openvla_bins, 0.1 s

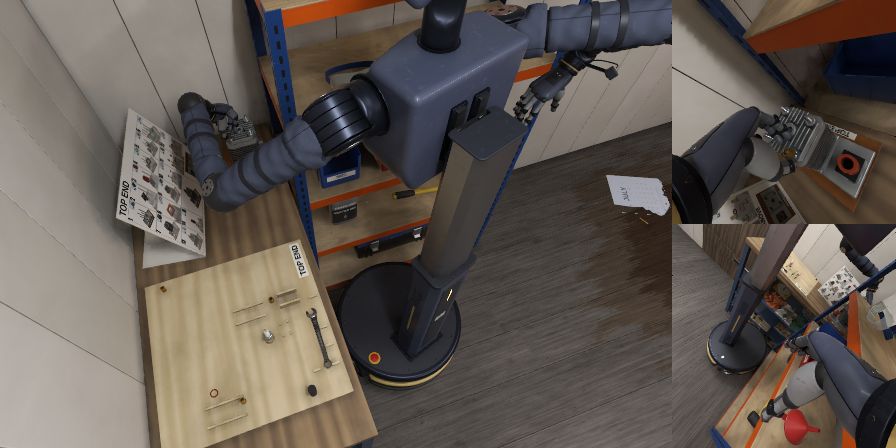R 601 -322 1260, 3 55 83, -88 41 -24, 96, tips 15 -12 123, 21 106 124, 4 106 125, -13 107 122, -28 104 102. L -336 -288 1344, 4 55 83, -23 82 -53, 30, tips 15 -24 125, 24 -69 125, 6 -69 125, -10 -40 66, -21 -39 60. Base. Camera 1135, -4 -55 -83

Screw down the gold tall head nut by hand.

128 128 128 128 128 128 255 128 128 128 128 128 128 128 128 128 128 128 128 128 128 128 125 129 127 128 128 128 60 128 124 128 129 132 128 128 132 128 128 128 128 128 128 128 128 128 128
